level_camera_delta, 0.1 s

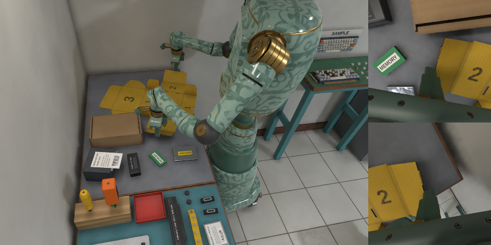R 7 932 1338, 1 100 8, 14 -8 99, 0. L -68 933 819, -1 100 -8, 14 8 99, 0. Base. Camera 990, 4 72 69, 100 -6 0

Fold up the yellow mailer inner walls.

R499507499494499501500 L500505501507500499505
